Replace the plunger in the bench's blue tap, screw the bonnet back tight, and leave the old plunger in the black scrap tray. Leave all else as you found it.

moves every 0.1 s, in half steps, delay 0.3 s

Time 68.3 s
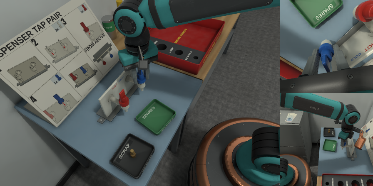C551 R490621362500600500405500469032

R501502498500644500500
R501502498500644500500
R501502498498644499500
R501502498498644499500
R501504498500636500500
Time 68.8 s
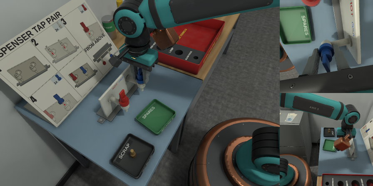C551 R490621362500600500428499569032

R501502498500600500500
hold
hold
hold
hold
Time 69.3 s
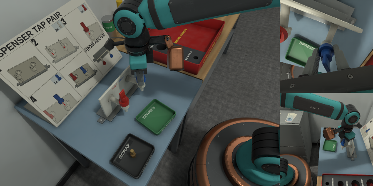C551 R490621362500600501508499600032

hold
R501502498499500502512
hold
hold
R502498501500500500500
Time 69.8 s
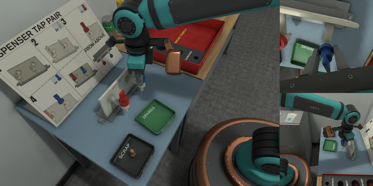C551 R490621362500600500513500599035

R502498501500478500500
R502498501500436500500
R501496498500394500500
R501496498500370500500
R501496498500362500500
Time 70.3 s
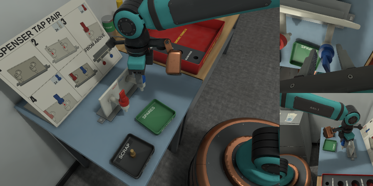C551 R490622362500600500508500600044

R503498499500360500500
R503498499500360500500
R503498499502360501500
R500496500502360501500
R500496500502358501500
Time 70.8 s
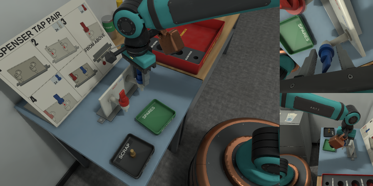C551 R490621362500600500421501562044

R500496500500358500500
R503498499500360500500
R503498499499360502500
R503498499499360502500
R503496499499360502500
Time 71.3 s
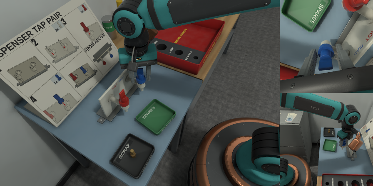C551 R490621362501600500402501478044

R503496499500360500500
R503496499500360500500
R502498501500360500500
R500498500499360502500
R500498500499358502500
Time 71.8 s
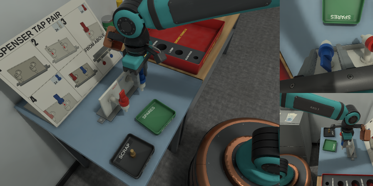C551 R490621362500600500463500407044

R501496498499358502500
R503496499500360500500
R503496499500360500500
R502498501500360500500
R502498501498360499500
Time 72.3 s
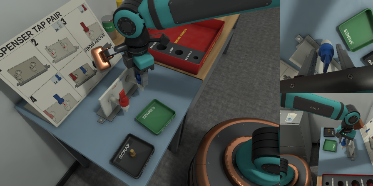C551 R490621362500600500565500424044

R502498501498360499500
R501498498500382500500
R501498498500424500500
hold
hold
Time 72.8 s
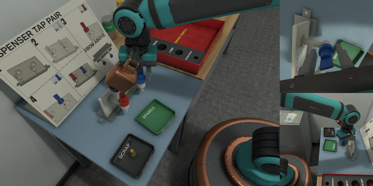C551 R490621362500600500600500509044

R502498501500498500460
R503498499500500500460
R503498499500500500462
hold
R501498498500524500500
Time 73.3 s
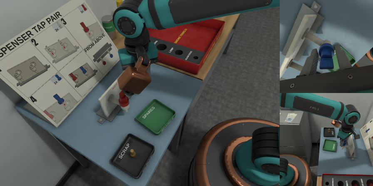C551 R490621362500600500597500525032

R501498498500566500500
R500498500500606500500
R500498500500630500500
R500498500500638500500
R501498498500640500500
R501498498500640500500
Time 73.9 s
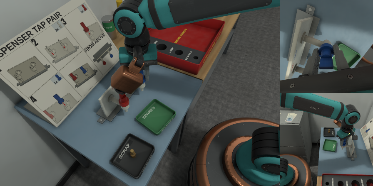C551 R490621362500600500600500498031

R501498498500640500500
R501498498500640500500
R501498498500640500500
R501498498500640500500
R501498498500642500500
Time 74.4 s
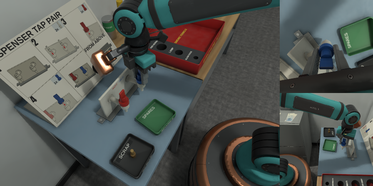C551 R490621362500600500547500412031

R501498498500642500500
R501498498500642500500
R501498498500640500500
R501498498500640500500
R501498498500640500500
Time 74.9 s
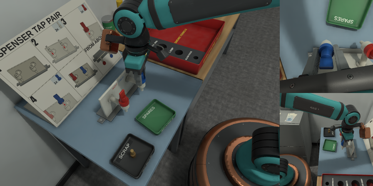C551 R490621362500600500461500408031

R501498498500640500500
R501498498500640500500
R501498498500640500500
R501498498500642500500
R501498498500642500500
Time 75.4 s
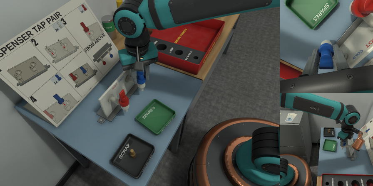C551 R490621362500600500400500490031

R501498498500642500500
R501498498500640500500
R501498498500640500500
R501498498500640500500
R501498498500618500500
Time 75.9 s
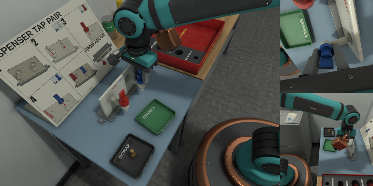C551 R490621362500600500437500577031

R501498498500576500500
hold
hold
hold
hold
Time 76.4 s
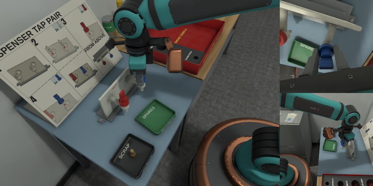C551 R490621362500600500509500600031

R501498498500500500513
hold
hold
R502498501
R502498501500492500500
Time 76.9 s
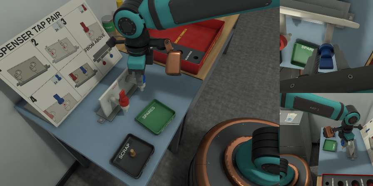C551 R490621362500600500514500599041

R502498501500456500500
R503498499500414500500
R503498499500380500500
R501498498500364500500
R500498500502360501500
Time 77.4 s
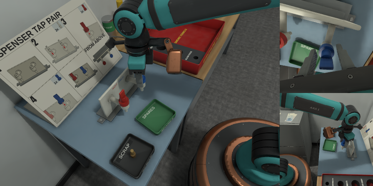C551 R490621362500600500503500600044

R500498500502358501500
R503498499502360501500
R503498499500360500500
R503498499500360500500
R501498498500360500500
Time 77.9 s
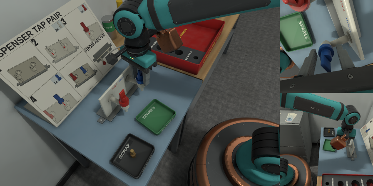C551 R490621362500600500421500562044

R501498498500360500500
R503496499499360502500
R502496501499358502500
R502496501499358502500
R503498499501360503500
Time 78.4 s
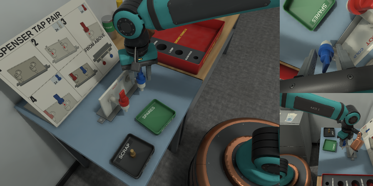C551 R490622362501600500405501469044

R501498498502360501500
R503498499500360500500
R500498500500360500500
R502498501500360500500
R503498499499360502500
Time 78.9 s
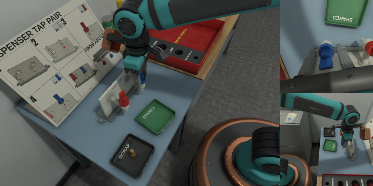C551 R490621362500600500482501402044

R503498499499360502500
R503498499498360499500
R500498500498360499500
R500498500500358500500
R500498500500358500500
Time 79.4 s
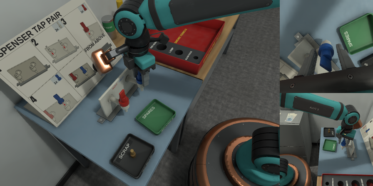C551 R490621362500600500571500430044

R503498499500366500500
R503498499500404500500
R503498499498446499500
hold
R500498500500496500460
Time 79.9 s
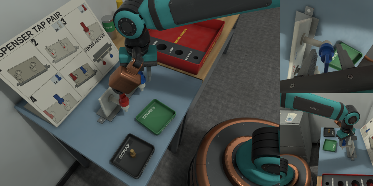C551 R490621362500600500600500509044

R500498500500500500460
R501498498500500500466
hold
R501498498500508500500
R501498498500544500500
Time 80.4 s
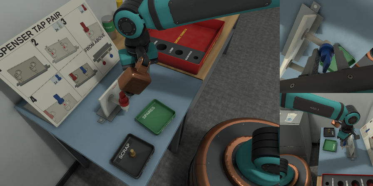C551 R490621362500600500597500524032

R501498498500586500500
R501498498500620500500
R501498498500636500500
R501498498500640500500
R501498498500642500500
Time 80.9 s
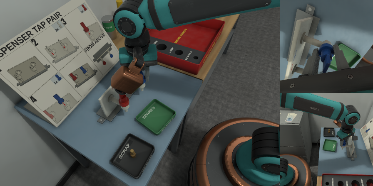C551 R490621362500600500600500498032

R501498498500640500500
R501498498500642500500
R501498498500642500500
R501498498500642500500
R501498498500640500500
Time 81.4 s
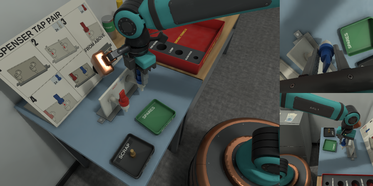C551 R490622362500600500555500417032

R501498498500640500500
R501498498500642500500
R501498498500642500500
R501498498500642500500
R501498498498640499500
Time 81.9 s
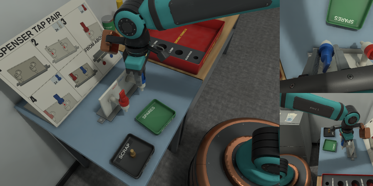C551 R490622362500600500462500408032

R501498498498642499500
R501498498500642500500
R501498498500642500500
R501500498500640500500
R501500498500640500500
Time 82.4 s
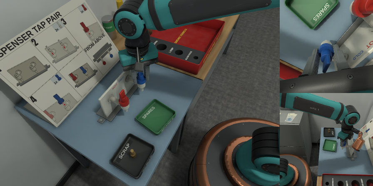C551 R490622362500600500400500490032

R501500498500642500500
R501500498500642500500
R501500498500642500500
R501500498500640500500
R501500498500632500500
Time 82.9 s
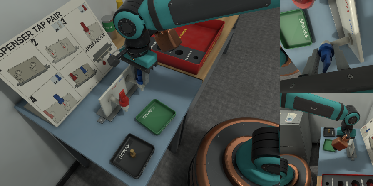C551 R490622362500600500429500571032

R501500498500596500500
R501498498500554500500
hold
R501498498500506500500
hold
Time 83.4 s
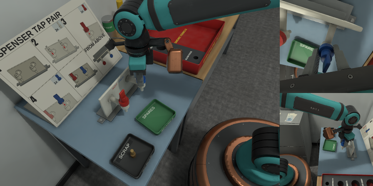C551 R490622362500600500508500600032

hold
hold
R501498498500498500512
hold
hold
hold
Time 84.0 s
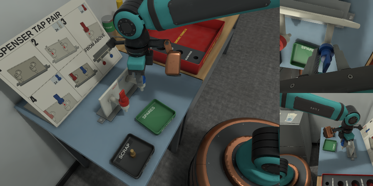C551 R490622362500600500514500599032

R502498501500476500500
R502498501500436500500
R502498501500396500500
R503498499500370500500
R501498498499362502500
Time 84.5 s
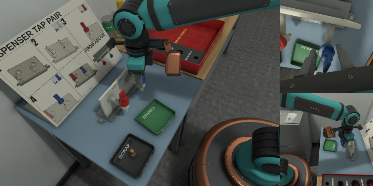C551 R490622362500600500508500600044

R501498498499360502500
R500498500501360503500
R502498501502360501500
R503498499502358501500
R503496499502358501500
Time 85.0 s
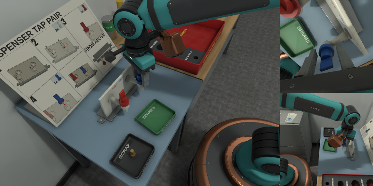C551 R490622362500600499435501576044

R503496499500360500500
R503496499500360500500
R501498498500360500500
R501498498499360502500
R500498500499360502500
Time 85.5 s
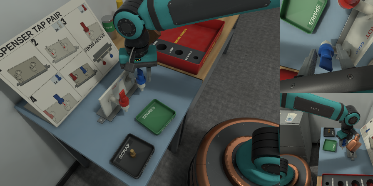C551 R490622362500600500401500488044

R502498501499360502500
R502498501499360502500
R503498499500360500500
R503496499500360500500
R503496499500358500500
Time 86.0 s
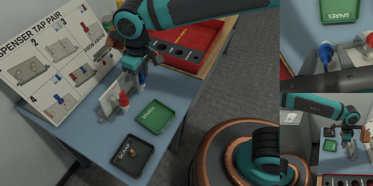C551 R490622362500600500454500411044

R502498501499358502500
R500498500499360502500
R500498500499360502500
R501498498500360500500
R503498499500360500500
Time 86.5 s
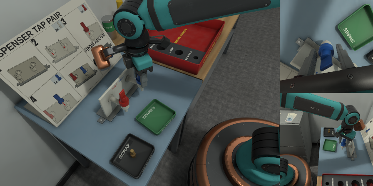C551 R490622362500600500557500418044

R503498499500360500500
R503498499498382499500
R503498499499424497500
hold
R500498500500490500500
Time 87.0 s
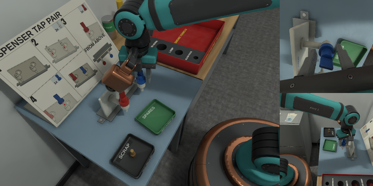C551 R490622362499600500600501501044

R500496500500498500460
R500496500500500500460
R503498499500500500460
hold
R501498498500524500500
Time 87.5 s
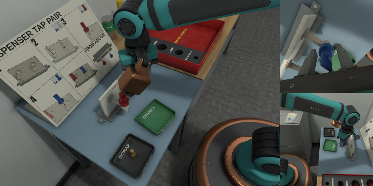C551 R490622362500600500597500525033

R501498498500568500500
R501498498500610500500
R501498498500636500500
R501498498500644500500
R501498498500646500500
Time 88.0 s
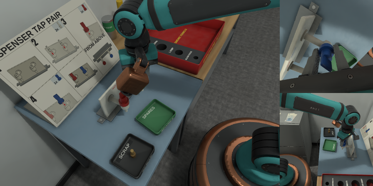C551 R490622362500600500600500506032

R501498498500646500500
R501498498500646500500
R501498498500644500500
R501498498500644500500
R501498498500646500500
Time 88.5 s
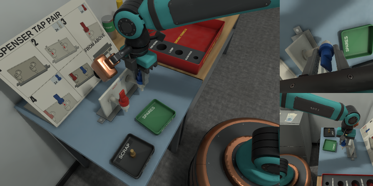C551 R490622362500600500567500426032

R501498498500646500500
R501498498500646500500
R501498498500646500500
R501498498500646500500
R501498498500646500500
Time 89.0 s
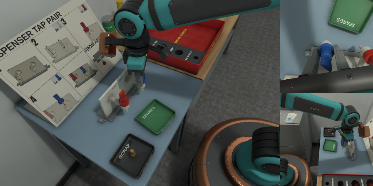C551 R490622362500600500463500407032

R501498498500646500500
R501498498500646500500
R501498498500646500500
R501498498500646500500
R501498498500646500500
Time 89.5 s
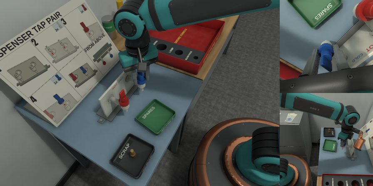C551 R490622362500600500404500472032

R501498498500646500500
R501498498500640500500
R501498498500630500500
R501498498500614500500
R501498498499598502500
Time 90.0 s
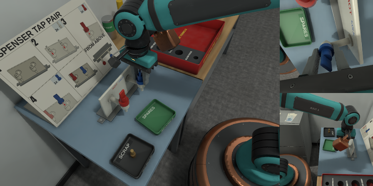C551 R490622362500600500426500567032

R501498498499580502500
R503498499499564502500
R503498499498544499500
R503498499498526499500
hold
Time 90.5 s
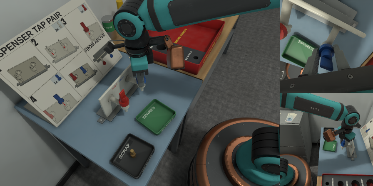C551 R490622362500600500494500600033

hold
hold
R501498498500502500523
hold
hold
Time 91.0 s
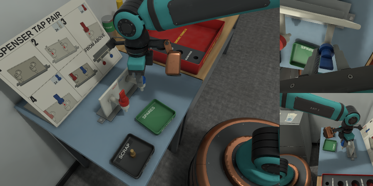C551 R490622362500600500512500599032

hold
R502496501
R502482501
R503462499500500500503
R503434499
R504410498500500500506
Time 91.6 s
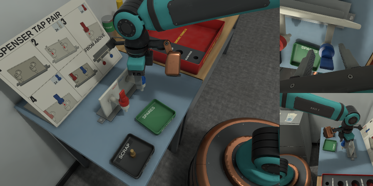C551 R490622362500600500513500599055

R512396495
R521390491500500500511
R541398484
R557412477500500500506
R559436476
